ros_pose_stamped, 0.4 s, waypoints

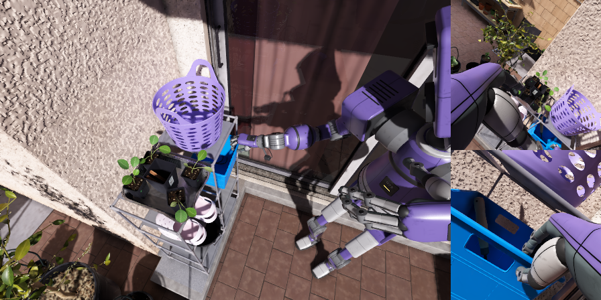R 374 -506 891, 37 -33 -87, 64 -59 50, 12, tips 16 37 122, 21 61 124, 4 65 125, -12 66 122. L 367 50 1481, -13 -87 -48, -98 4 19, 96, tips 15 12 123, 21 -106 124, 4 -106 125, -13 -107 122. Camera 654 129 1826, -20 -56 -80, -92 40 -5
right_pose: {position: {x: 0.3743, y: -0.5058, z: 0.8914}, orientation: {x: 0.886, y: 0.386, z: 0.105, w: 0.234}}
right_gripper: {position: 0.0116}
right_thumb: {thumb_x: 0.0160, thumb_y: 0.0365, thumb_z: 0.1225}
right_index: {index_x: 0.0210, index_y: 0.0609, index_z: 0.1241}
right_middle: {middle_x: 0.0041, middle_y: 0.0655, middle_z: 0.1248}
right_ring: {ring_x: -0.0123, ring_y: 0.0660, ring_z: 0.1217}
left_pose: {position: {x: 0.3670, y: 0.0504, z: 1.4815}, orientation: {x: 0.632, y: -0.585, z: 0.287, w: 0.420}}
left_gripper: {position: 0.0960}
left_thumb: {thumb_x: 0.0150, thumb_y: 0.0120, thumb_z: 0.1231}
left_index: {index_x: 0.0211, index_y: -0.1056, index_z: 0.1242}
left_middle: {middle_x: 0.0040, middle_y: -0.1062, middle_z: 0.1253}
left_ring: {ring_x: -0.0126, ring_y: -0.1069, ring_z: 0.1215}

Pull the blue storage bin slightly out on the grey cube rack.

right_pose: {position: {x: 0.3740, y: -0.5061, z: 0.8912}, orientation: {x: 0.886, y: 0.386, z: 0.105, w: 0.235}}
right_gripper: {position: 0.0190}
right_thumb: {thumb_x: 0.0145, thumb_y: 0.0316, thumb_z: 0.1241}
right_index: {index_x: 0.0210, index_y: 0.0623, index_z: 0.1250}
right_middle: {middle_x: 0.0041, middle_y: 0.0630, middle_z: 0.1250}
right_ring: {ring_x: -0.0124, ring_y: 0.0629, ring_z: 0.1217}
left_pose: {position: {x: 0.3668, y: 0.0504, z: 1.4814}, orientation: {x: 0.632, y: -0.585, z: 0.287, w: 0.420}}
